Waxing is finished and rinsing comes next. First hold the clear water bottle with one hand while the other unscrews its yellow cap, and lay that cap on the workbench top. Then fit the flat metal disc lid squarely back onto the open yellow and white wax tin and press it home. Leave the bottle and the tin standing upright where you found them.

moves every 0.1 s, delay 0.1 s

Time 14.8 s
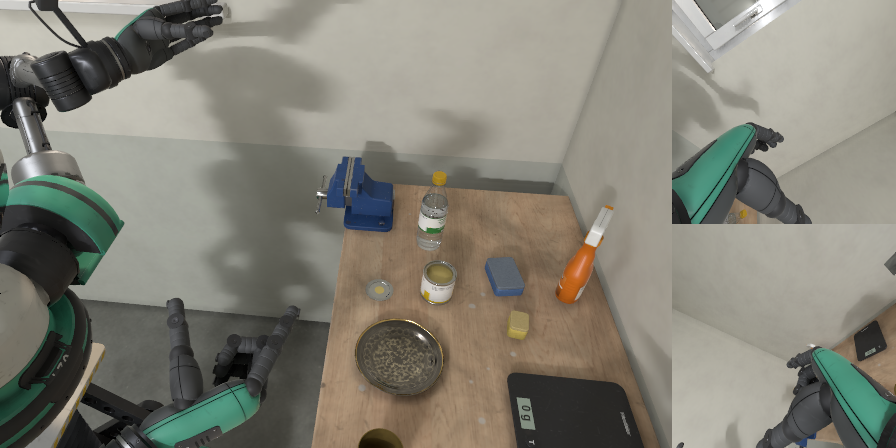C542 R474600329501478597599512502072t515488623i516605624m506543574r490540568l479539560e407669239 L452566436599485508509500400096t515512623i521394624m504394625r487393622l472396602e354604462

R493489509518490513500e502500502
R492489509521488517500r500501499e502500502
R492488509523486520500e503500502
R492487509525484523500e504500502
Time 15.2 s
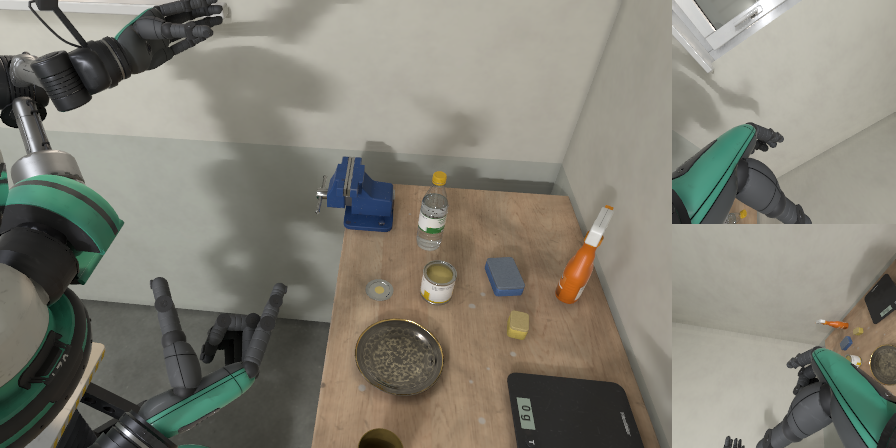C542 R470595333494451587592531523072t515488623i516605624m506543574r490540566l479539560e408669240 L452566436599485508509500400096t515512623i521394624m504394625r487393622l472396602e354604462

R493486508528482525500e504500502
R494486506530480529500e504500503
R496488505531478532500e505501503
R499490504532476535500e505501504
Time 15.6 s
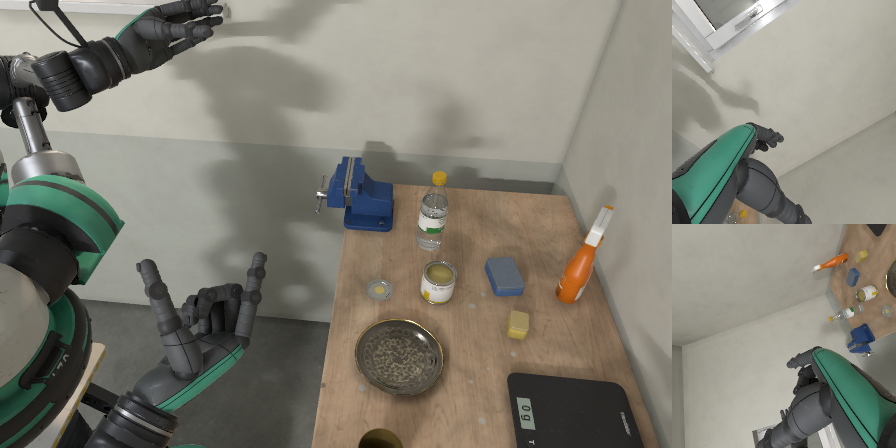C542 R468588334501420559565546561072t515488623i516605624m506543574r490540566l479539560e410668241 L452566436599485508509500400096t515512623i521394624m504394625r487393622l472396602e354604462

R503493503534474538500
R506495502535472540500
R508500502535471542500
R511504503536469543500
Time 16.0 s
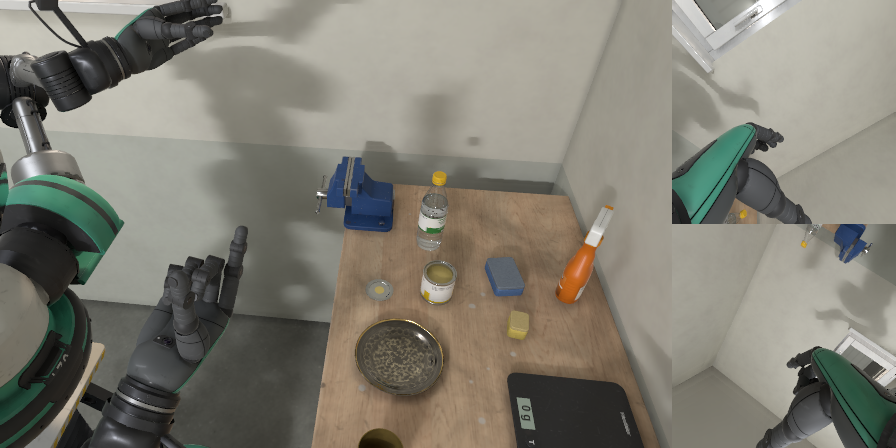C542 R472586334535409523512529595072t515488623i516605624m506543574r490540566l479539560e412668242 L452566436599485508509500400096t515512623i521394624m504394625r487393622l472396602e354604462

R514509504537469544500e506501504
R516515505537468545500e506500504
R516518506538468546500e505497502
R516523508539468546500e506500504
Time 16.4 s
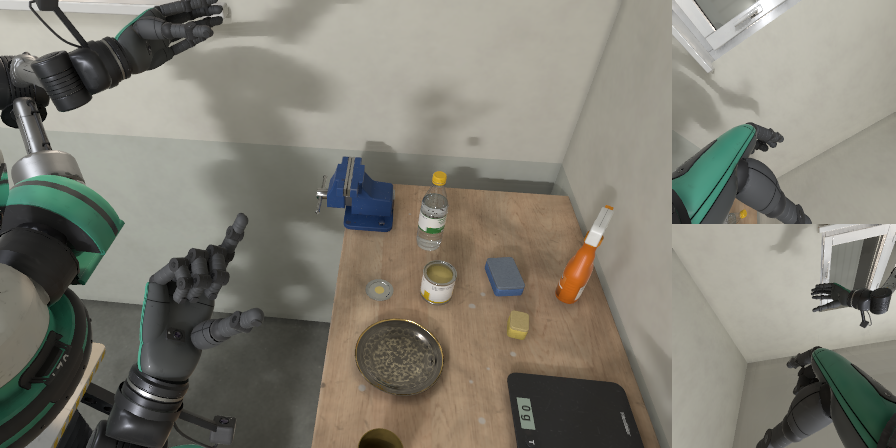C542 R480592335579439509468471590072t515488623i516606624m506543574r490540566l479539560e414668244 L452566436599485508509500400096t515512623i521394624m504394625r487393622l472396602e354604462

R515526510540470546500e505499504
R514530510540472545500e505499504
R513532511541475544500e505498504
R512536511541478543500e505499503
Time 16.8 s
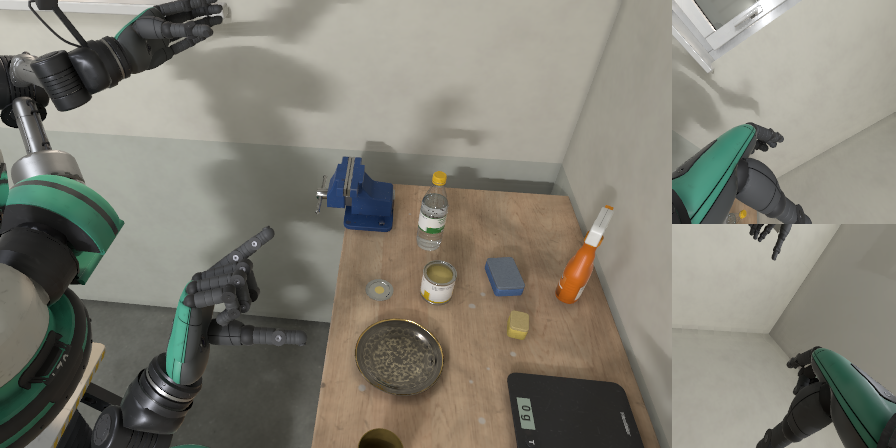C542 R486606340596489525479413544072t515488623i516606624m506543574r490540566l479539560e416668245 L452566436599485508509500400096t515512623i521394624m504394625r487393622l472396602e354604462

R510535510540481542500e505498503
R508537509539484541500e505499503
R506538508538487539500e505498503
R505538507537491536500e505498503
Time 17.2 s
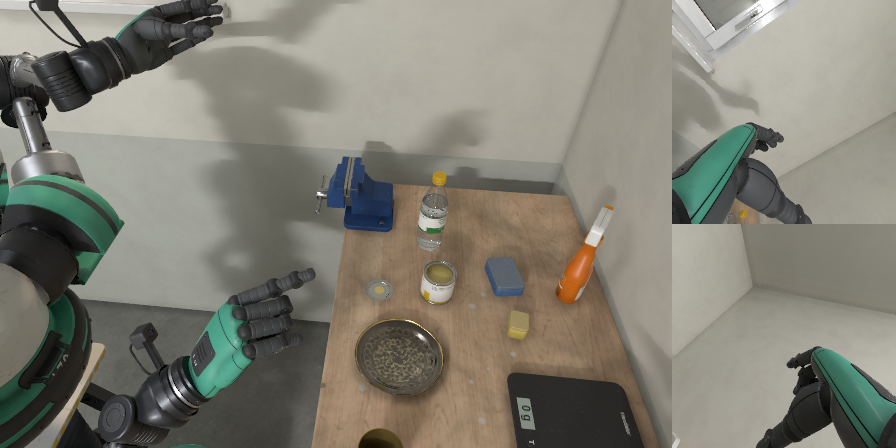C542 R489622344583522551530405492072t515488623i516606624m506543574r490540566l479539560e418668247 L452566436599485508509500400096t515512623i521394624m504394625r487393622l472396602e354604462

R504538505534495534500e505498503
R502537504532498532500e505497503
R500536502529500530500e504497503
R499534501526502527500e504498503
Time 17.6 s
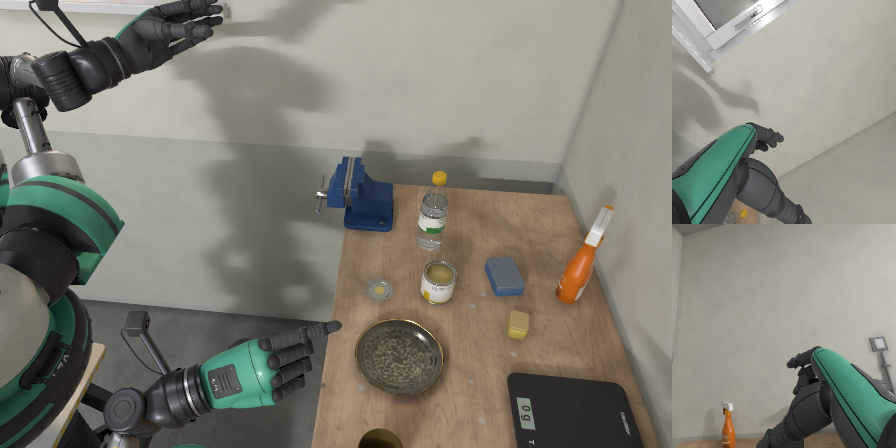C542 R490637347569530566567439457072t515488623i516606624m506543574r490540566l479539560e420667248 L452566436599485508509500400096t515512623i521394624m504394625r487393622l472396602e354604462

R498532499523504524500e504498503
R498529498520505521500e503498503
R497526498517506519500e503498502
R497523498515506516500e503498502
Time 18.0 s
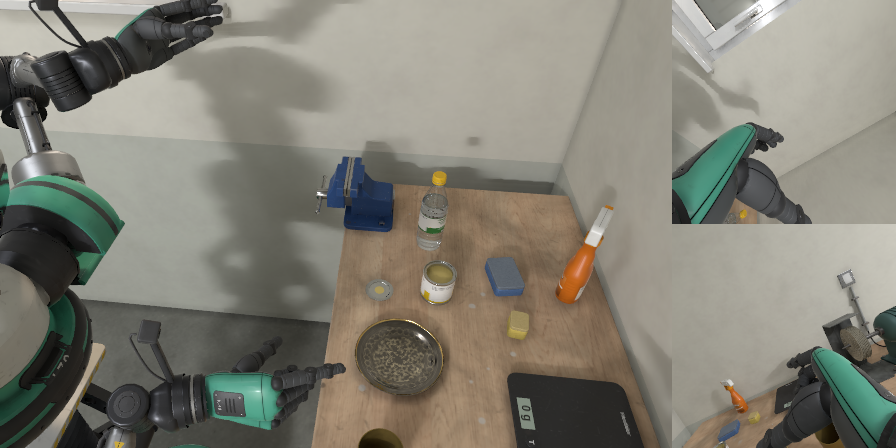C542 R489649346564530571577477440072t515488623i516606624m506543574r490540566l479539560e421667249 L452566436599485508509500400096t515512623i521394624m504394625r487393622l472396602e354604462

R497520498512505513500e503499502
R497515498509504510500e502499501
R498511498506503507500e501499501
R498506499504503504500e501499501
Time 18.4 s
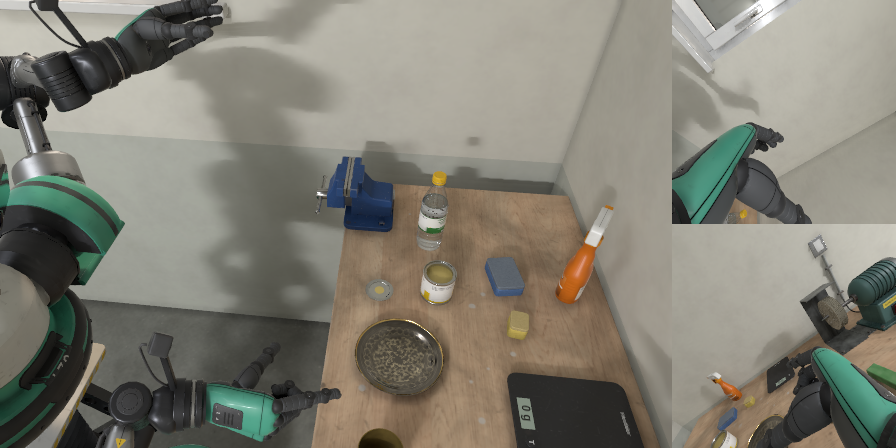C542 R487656346564529571575496434072t515488623i516606624m506543574r490540566l479539560e421667249 L452566436599485508509500400096t515512623i521394624m504394625r487393622l472396602e354604462

R499503499
R499501500500500501500
hold
hold
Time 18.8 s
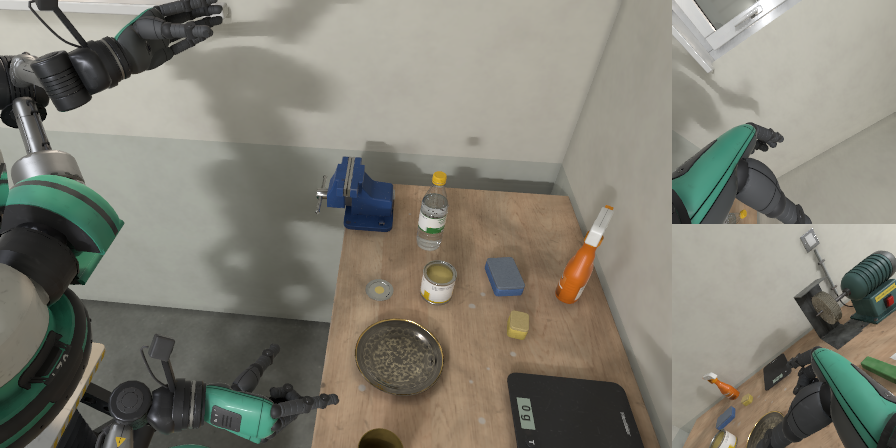C542 R487657345564529571574500433072t515488623i516606624m506543574r490540566l479539560e421667249 L452566436599485508509500400096t515512623i521394624m504394625r487393622l472396602e354604462

hold
L501500500499501500500
R500499500 L505501499496503500500
L512504496491508499500e508502505
L521507492484514498500e513504509
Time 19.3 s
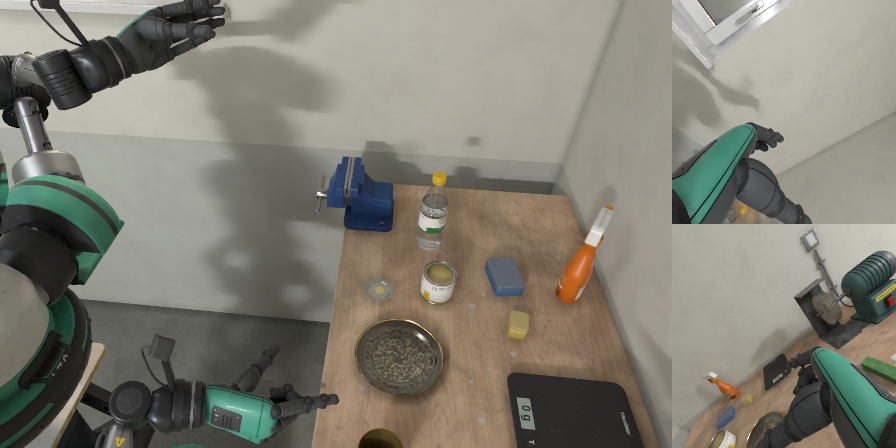C542 R487657345564530571574500433072t515488623i516606624m506543574r490540566l479539560e421667249 L454566436599485506506497400096t515512623i521394624m504394625r487393622l472396602e354604463

L528511488477520497500e518508513
L534513483469524498500e524509516
L538515478460528498500e530512518
L540515474451530499500e535516520
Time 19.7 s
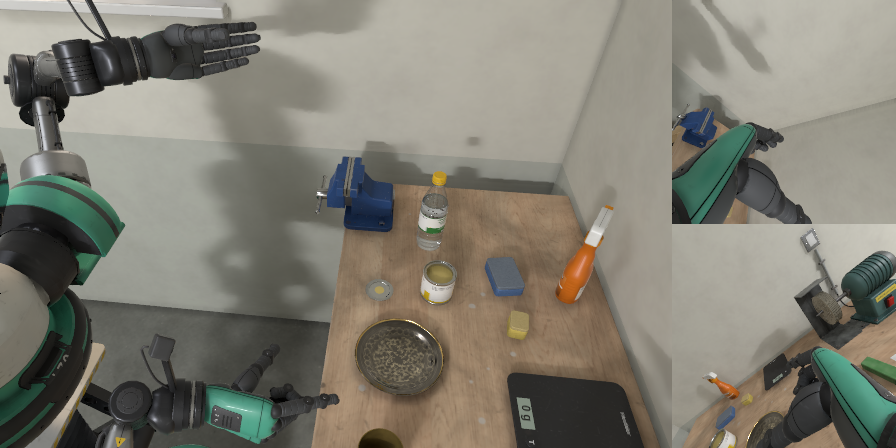C542 R487657345564530571574500433072t515488623i516606624m506543574r490540566l479539560e421667249 L467571428596478481473456414096t515512623i521394624m504394625r487393622l472396602e364607469

L540514471441531501500e539521520
L539511470432532504500e543528520
L538508472424532507500e545534518
L536503478417531511500e546540515
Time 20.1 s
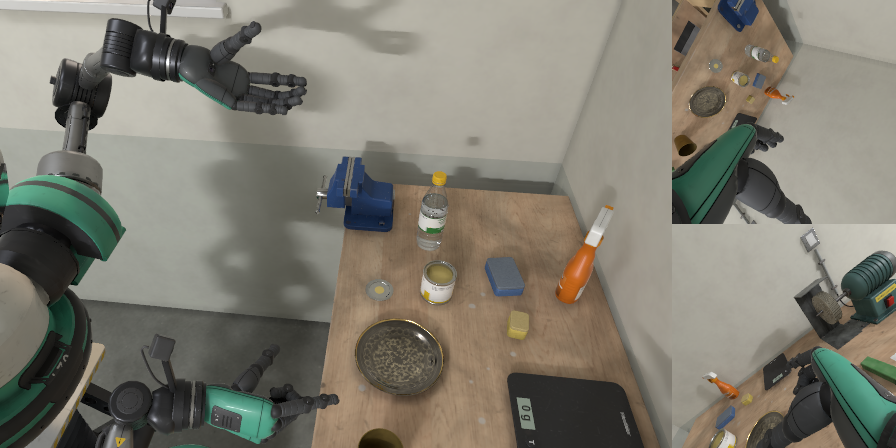C542 R487657345564530571574500433072t515488623i516606624m506543574r490540566l479539560e421667249 L482574416586458470455411497096t515512623i521394624m504394625r487393622l472396602e380617476

L536499488412529516500
L537497500407528521500
L540499515404528525500
L545504532403527527500e538560497
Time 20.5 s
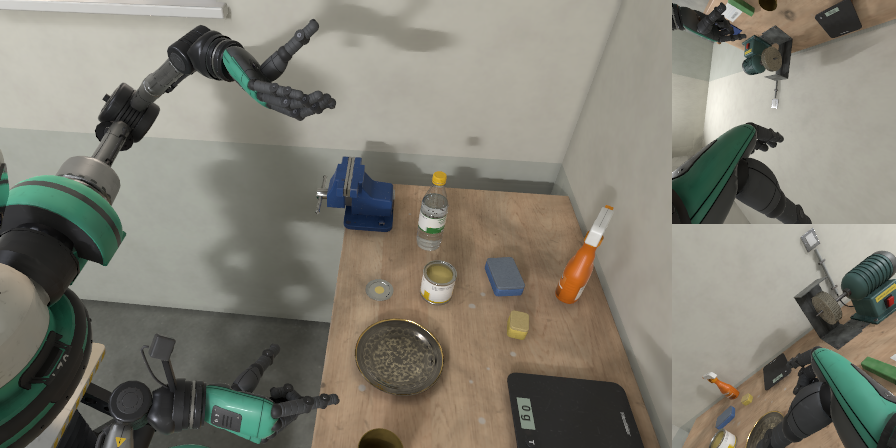C542 R487657345564530571574500433072t515488623i516606624m506543574r490540566l479539560e421667249 L495573415589456491488458590096t515512623i521394624m504394625r487393622l472396602e393629479

L551515548402525528500e533561491
L555530562403522528500
L556549570404520525500
L555568574407515523500e515560478
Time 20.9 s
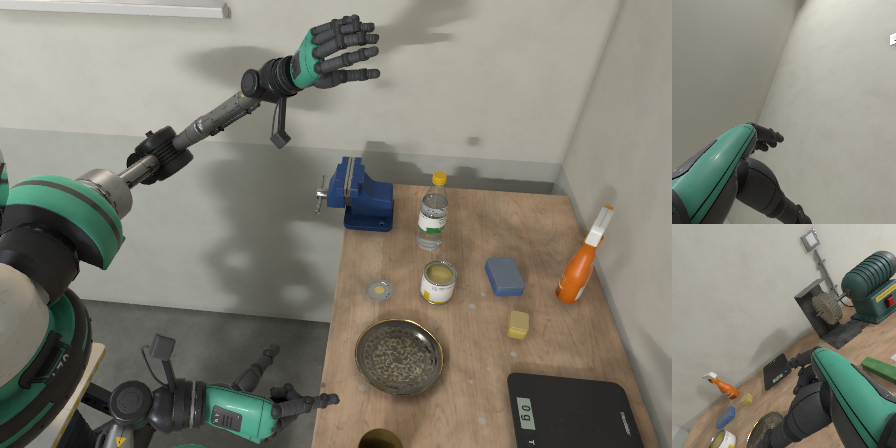C542 R487657345564530571574500433072t515488623i516606624m506543574r490540566l479539560e421666249 L518584438599493493510588546096t515512623i521394624m504394625r487393622l472396602e409659475

L551588573412510520500e509555476
L544602567418505518500e504549476
L534611558425501515500e501544475
L524613546433497513500e498538476
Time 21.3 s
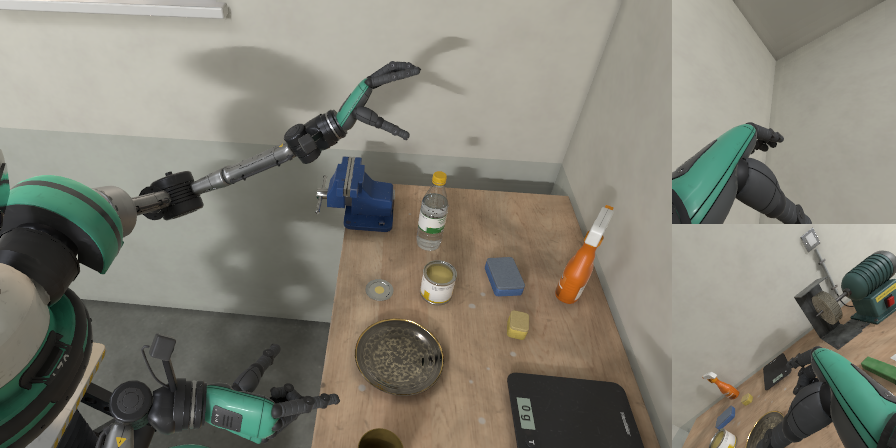C542 R487657345564530571574500433072t515488623i516606624m506543574r490540566l479539560e421667249 L536622465598504481485577438096t515512623i521394624m504394625r487393622l472396602e411679465

L514609534442493512500e496532477
L506599523452492511500e496526480
L501583515462492509500e496520483
L498563509472493507500e497514487
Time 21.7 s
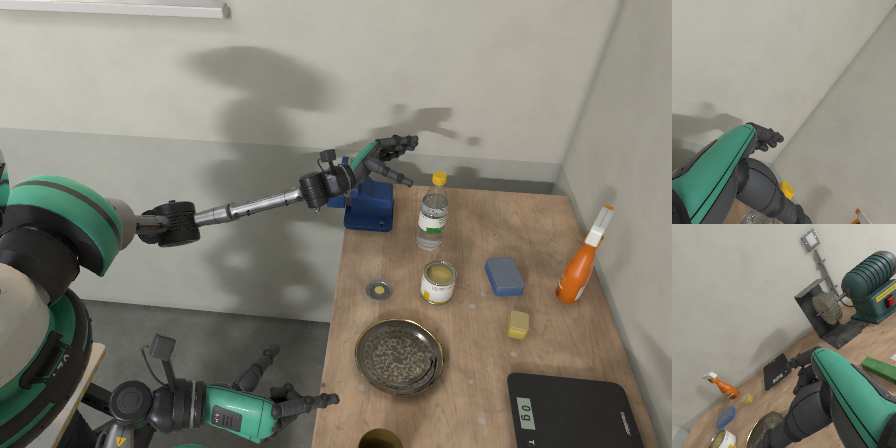C542 R487657345564530571574500433072t515488623i516606624m506543574r490540566l479539560e421667249 L541658476599505485484523404096t515512623i521394624m504394625r487393622l472396602e410688458

L498541504482495505500e498509492
L499519501e499504497
L499505500498499501500
hold
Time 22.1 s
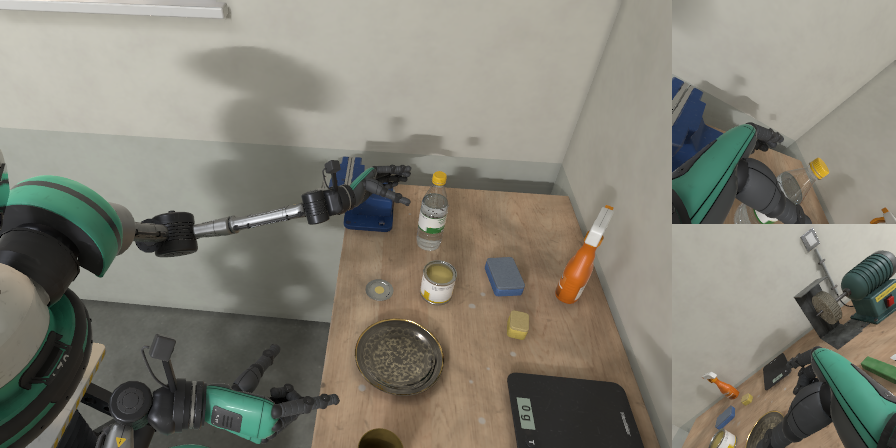C542 R487657345564530571574500433072t515488623i516606624m506543574r490540566l479539560e421667249 L540673478599508488488500401096t515512623i521394624m504394625r487393622l472396602e409693454

L500499500
hold
L501501500t500497501i500503501m500503500r500503500l500502501
L504506499t500496501i500505501m500505500r500505500l500503502
L508513499t500495501m500505500r500505500
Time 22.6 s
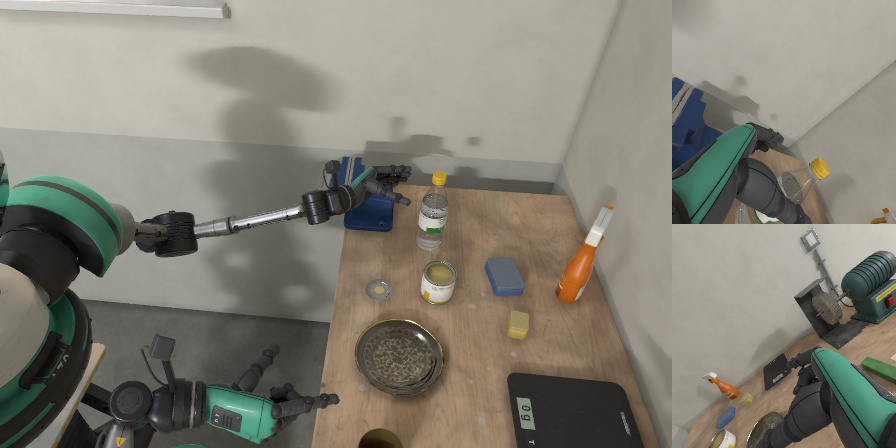C542 R487657345564530571574500433072t515488623i516606624m506543574r490540566l479539560e421667249 L541674478599508489489500401096t515510624i521397625m504396625r488396622l472397603e409693454

L515522498t500496501i500503500m500504500r500504500
L520527498t500488502i500506501r500503500l500503502
L525526496t500498500i500502500m500503500l500502501
L527520496t500490501i500505501m500503500r500505500l500505503e526498481
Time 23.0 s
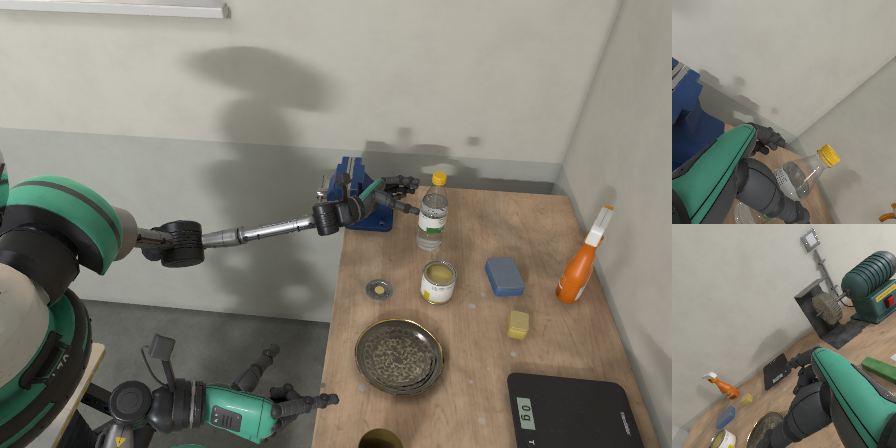C542 R487657345564530571574500433072t515488623i516606624m506543574r490540566l479539560e421667249 L547682477599508489489500401086t515502625i521403626m504400625r488400622l472400605e413695449

L527514496t501474500i500514501m500508500e527493483
L526509496t500500499i500502500m500504500l500502501e528491484
L525506496t500487499i500507500m500506500l500501500e527490482
L523504496t499515498i500494499m500499500l500499500e526491481
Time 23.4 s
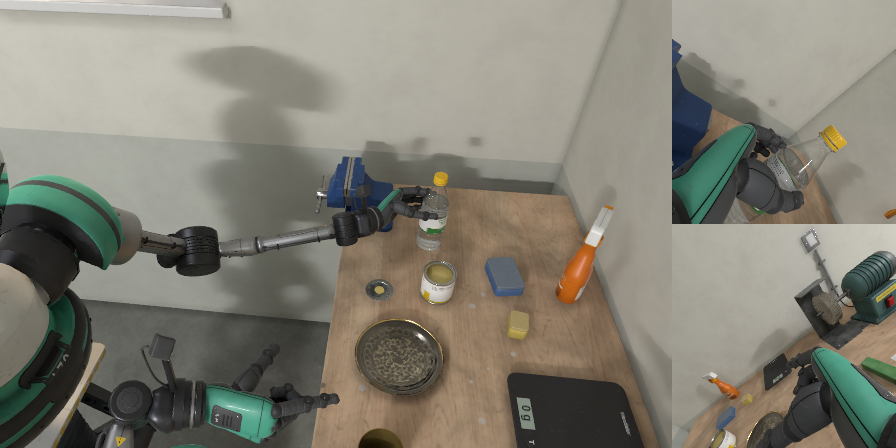C542 R487657345564530571574500433072t515488623i516606624m506543574r490540566l479539560e421667249 L559688476599508489489500401068t515491626i521409626m504407625r488405622l472405607e427692440

L518502497i500496499m500499500e521492482
L512501498t500512499i500494499e515494486
L506500499i500498499e508496493
Li500501500e503498497
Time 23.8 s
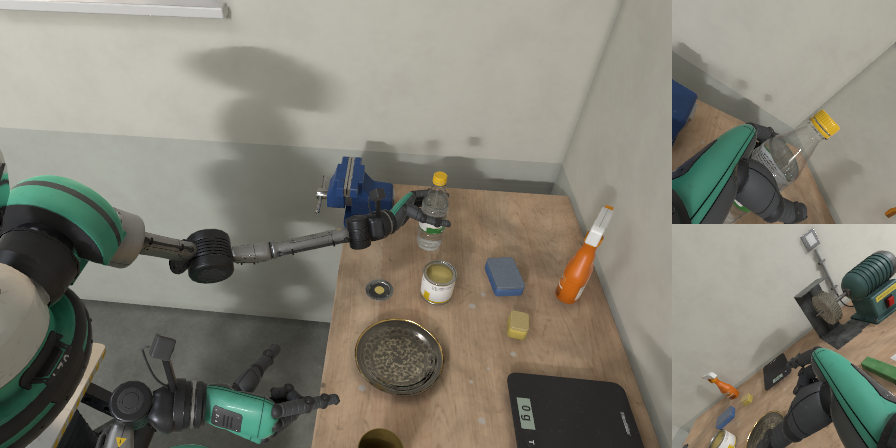C542 R487657345564530571574500433072t515488623i516606624m506543574r490540566l479539560e421667249 L565689475599508489489500401080t515500624i521405625m504406625r488405622l472404606e433689434

Li500501500
Lt500496500i500504500m500503500r500503500l500498499
Lt500495500i500506500m500505500r500505500
Lt500495500m500505500r500505500
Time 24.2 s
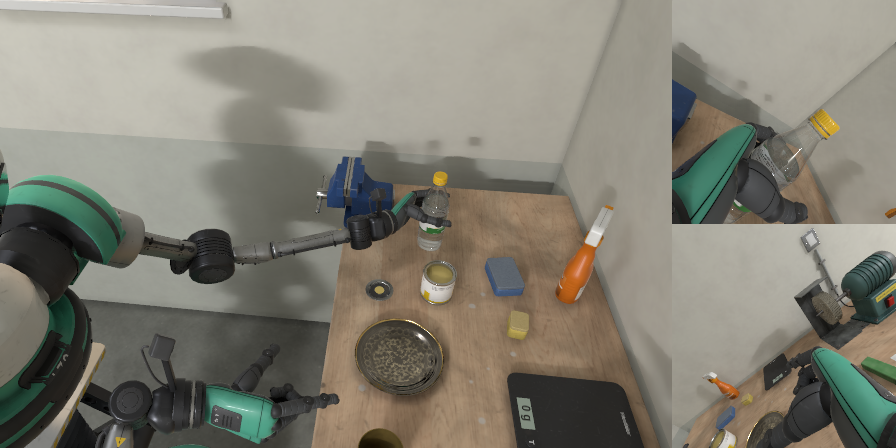C542 R487657345564530571574500433072t515488623i516606624m506543574r490540566l479539560e421666249 L565689475599508489489500401074t515498624i521409625m504408625r488407622l472402606e433689434

L500499500t500495500i500506500m500505500r500505500l500498499
Lt500495500i500501500m500505500r500505500l500497499
Lt500495500m500505500r500505500
Lt500496500m500505500r500505500
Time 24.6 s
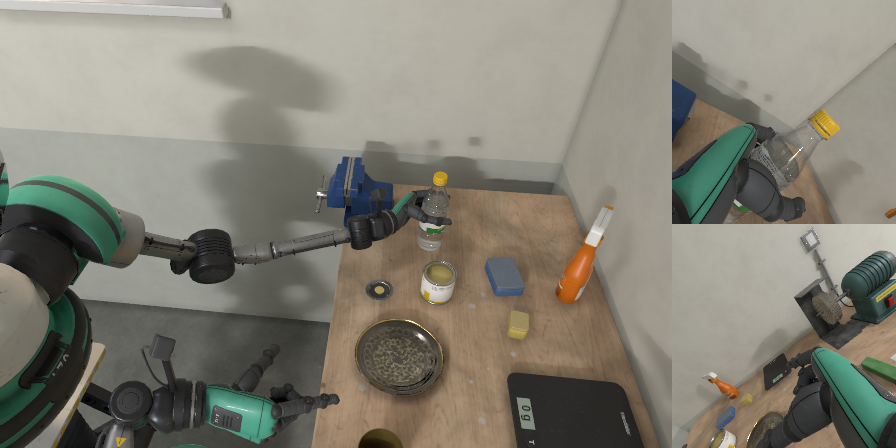C542 R487657345564530571574500433072t515488623i516606624m506543574r490540566l479539560e421666249 L565689475599508489489500401064t515492624i521412625m504415625r488413622l472400605e434689434

Lt500496500i500499500m500505500r500505500
Lt500496500m500505500r500505500
Lt500496500m500505500r499500500
Lt500496500m500505500r500499500
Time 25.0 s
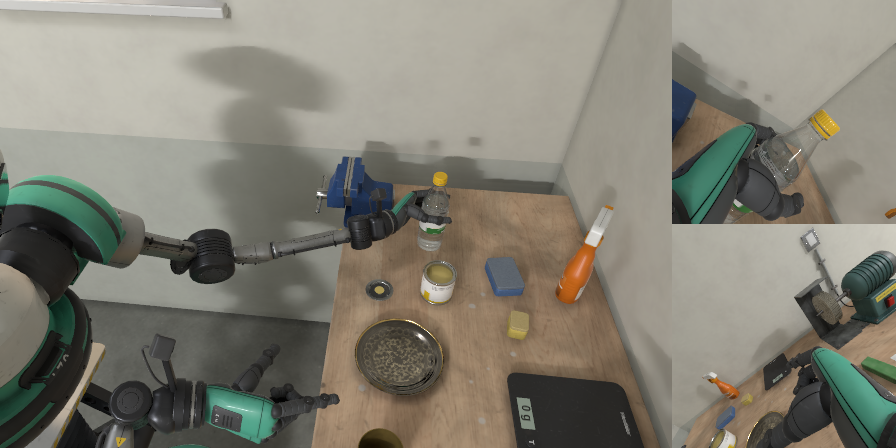C542 R487657345564530571574500433072t515488623i516606624m506543574r490540566l479539560e421666249 L565689475599508489489500401057t515487624i521411625m504421625r488417622l472400605e434689434

Lt500497500m500505500
Lt500497500m499500500
Lt500497500m500499500
hold
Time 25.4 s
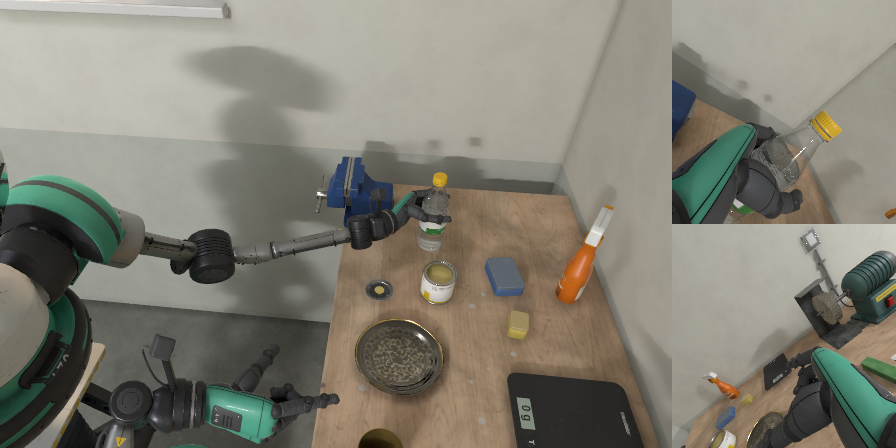C542 R487657345564530571574500433072t515488623i516606624m506543574r490540566l479539560e421666249 L565689475599508489489500401053t516484624i521411625m504422626r488416622l472400605e434689434

Lt499497500
hold
Lt500498500
Lt500498500
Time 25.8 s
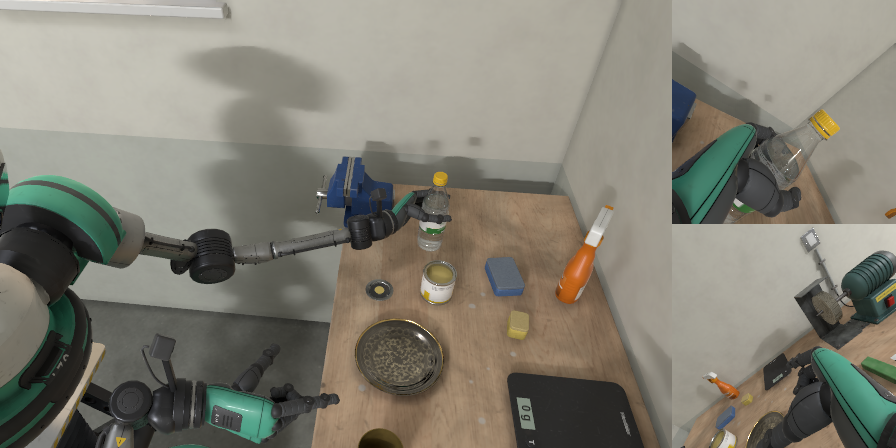C542 R487657345564530571574500433072t515488623i516606624m506543574r490540566l479539560e421666249 L565689475599508489489500401050t515481624i521411625m504421626r488416622l472400605e434689434

Lt500498500
Lt500498500
Lt500498500
Lt500498500
Lt500498500
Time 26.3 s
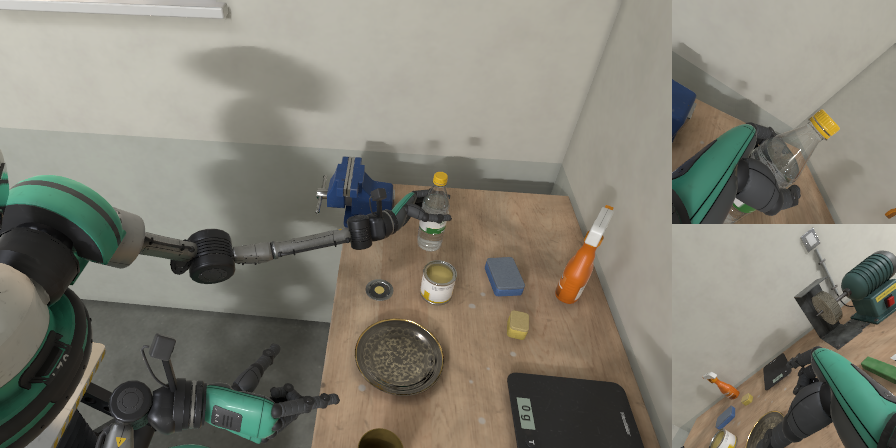C542 R487657345564530571574500433072t515488623i516606624m506543574r490540566l479539560e421666249 L565689475599508489489500401048t515478624i521411625m504421626r488416622l472400605e434689434

Lt500498500
Lt500498500
Lt500498500
Lt500498500
Lt500503500i500501500l500501500
Lt501482495i500512500m500507498r500503500l500502501
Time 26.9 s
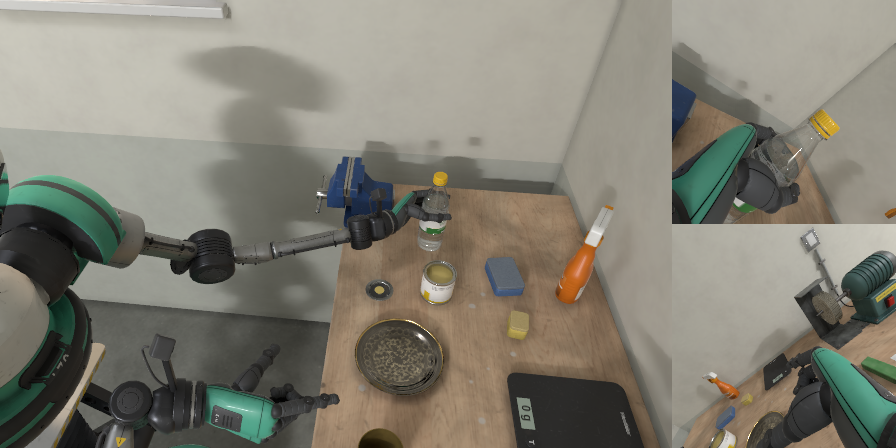C542 R487657345564530571574500433072t515488623i516606624m506543574r490540566l479539560e421666249 L565689475599508489489500401046t515476624i521411625m504421626r488416622l472400605e434689434

Lt504463485i499523498m500512497r500505500l500503501
Lt506453475i499529495m500516495r500507499l499504502
Lt505457477i499524496r500508499l500505502
Lt505457477i500523496m500518495r500508499l500505502
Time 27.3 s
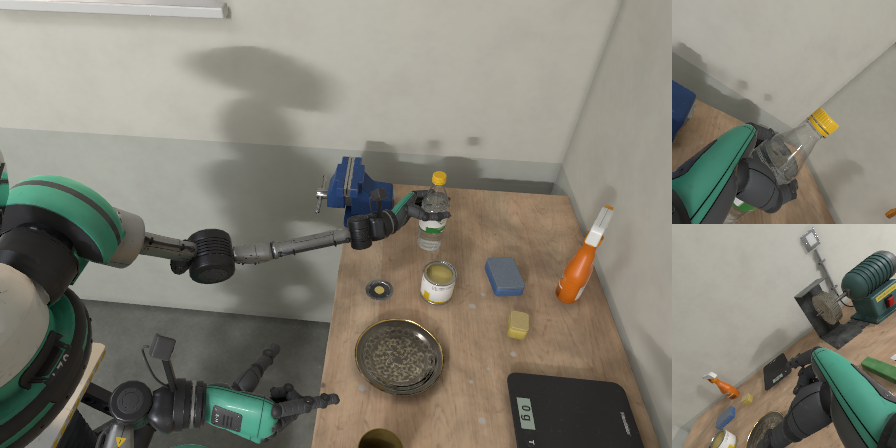C542 R487657345564530571574500433072t515488623i516606624m506543574r490540566l479539560e421666249 L565689475599508489489500401032t516469622i520421624m504424625r488419621l472405607e434689434

Li500522497r500509499
Ll500508503
hold
Ll501506502
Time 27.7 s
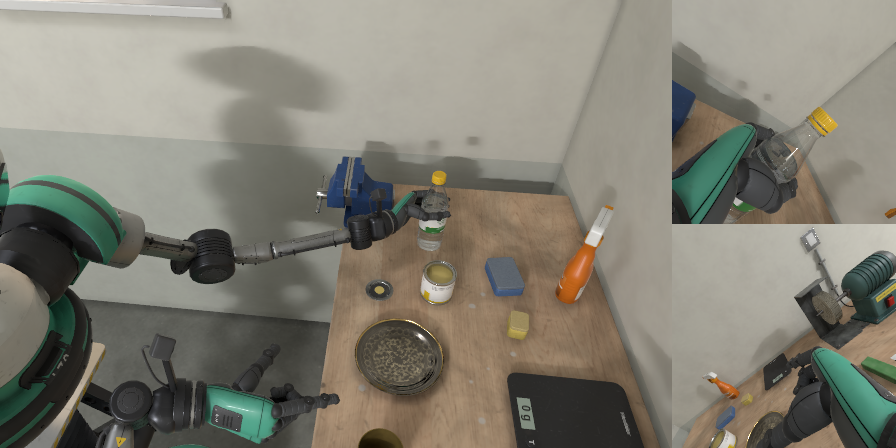C542 R487657345564530571574500433072t515488623i516606624m506543574r490540566l479539560e421666249 L565689475599508489489501401032t517470622i520421624m504425625r487421621l472408608e433689434

Lt503458477r501508499l501502501
hold
Rt500506501i500495501 L500495499
Rt500511501i500489501 L500486500t503458478m501516495l501504501
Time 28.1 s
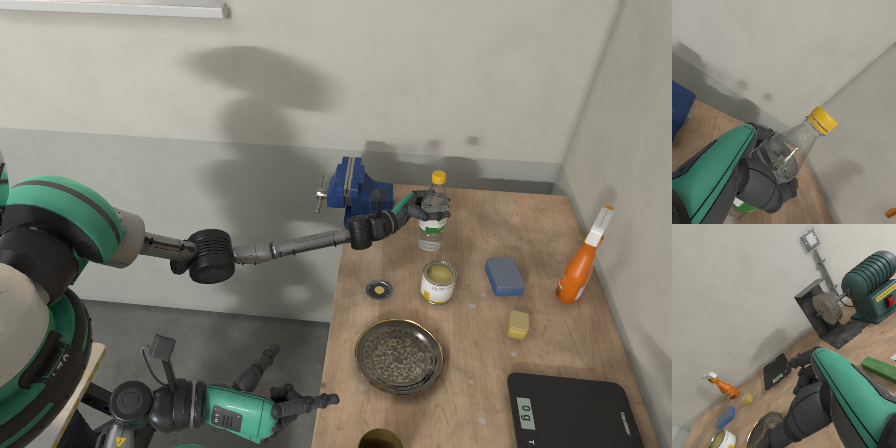C542 R487657345564530571574500433072t515488623i516605624m506543574r490540566l479539560e421666249 L565689475599508489489501401031t517469622i520421624m504425625r488421621l472408608e433689434

Rt500511501i500489501 L500473501
Rt500513500i500488500 L500461501
Rt500513500i500487500 L499454499
Rt500513500i500487500 L498453496e500490516
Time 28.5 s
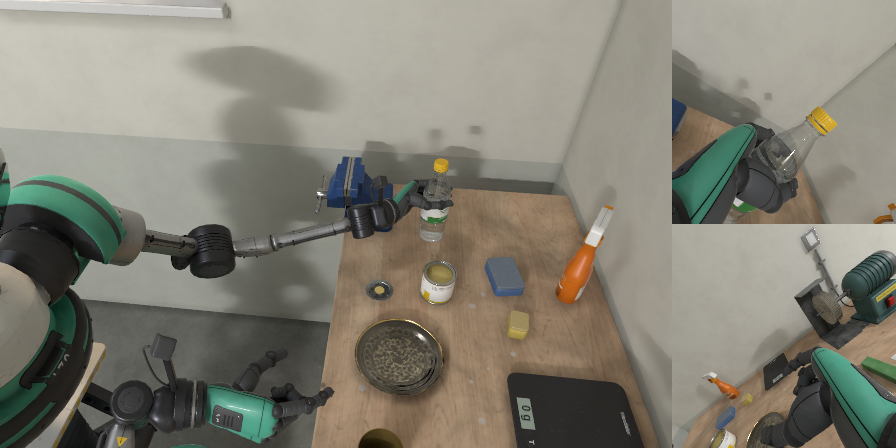C542 R487657346564530571574500433049t515503624i516590625m506543574r490540566l479539560e421667249 L565678475599508489489500401031t517469622i520421624m504425625r487421621l473409608e433688437

Rt500502500i500497500 L493458488500502500500
Rt501516499i501485499m500500498r500500498l500500499 L487466477500504500500t502459478l501503501
Rt500501500i500497500m499500500r499500500 L481477464500507500500
Rt499503500i499496500m500500501 L476486455500508500500
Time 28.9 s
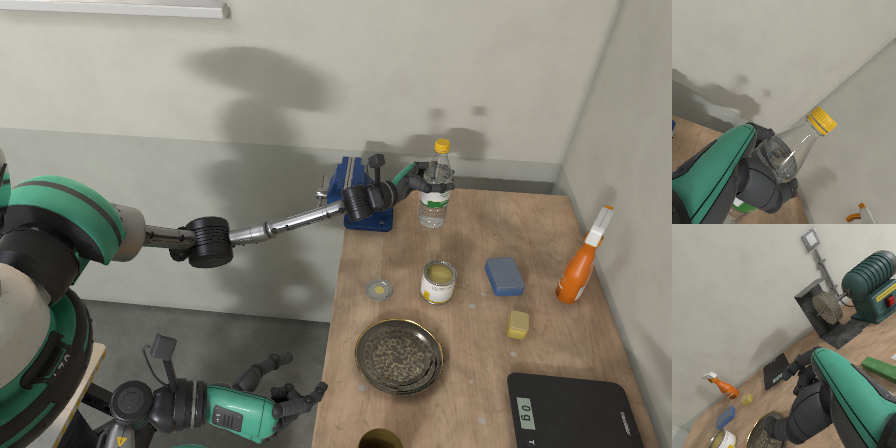C542 R487657346564530571574500433026t516518624i516574625m506543573r490540565l479539559e421667249 L561662466598508484484500401031t516470622i520421624m504425625r487421621l473409608e430688443

Rt500506499i500493499m500500501 L474495451500508500500l501502501e476516505
Rt500502500i499500500l500500501 L473498449500508500500e477515504
L473499449500509500500e478514502
Rr501500500 L473499449500509500500t502459479i501521497l502499500e480514499
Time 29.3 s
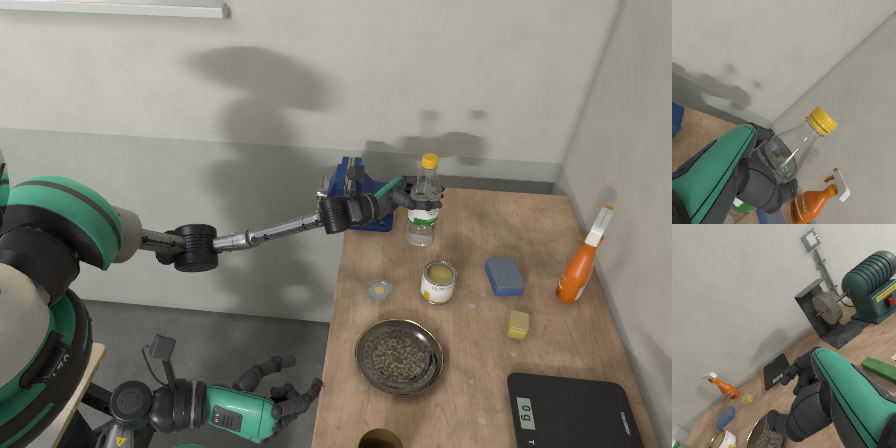C542 R487657345564530571574500433024t515519624i515573625m506543574r490540566l479539560e421667249 L551661448597508475475499403031t516470622i520422624m504425625r487421621l472407608e423693444

L473499449501509500500e482512498
Rt500499500 L473499449500509500500e484512497
L473499448500509500500e485511495
L474499449500509499500e487510494
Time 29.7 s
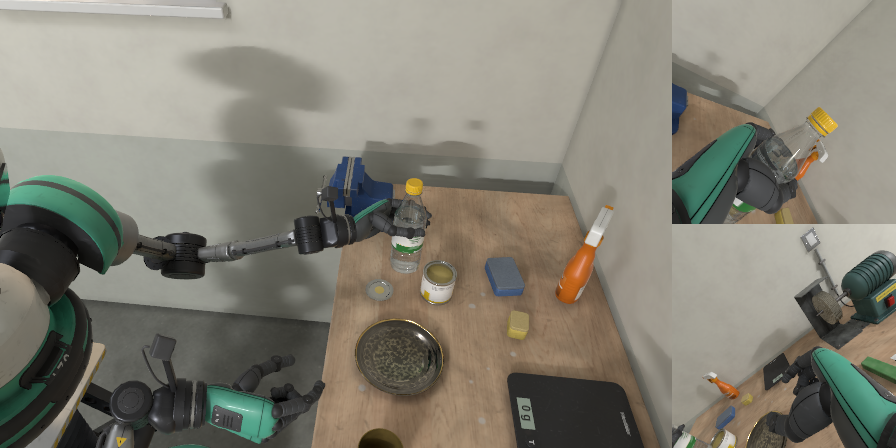C542 R487657345564530571574500433028t515517624i515576625m506543574r491540566l479539560e421667249 L540662428593508464464499407031t516470622i521422624m504425625r488421621l473405607e416698443

L474499449500508499500t502459479m500515495l501500500e488509493
L473499449500508500500e490509492
L473499448500509500500l501499500e491509491
L473499449500509500500l501498499e493509489
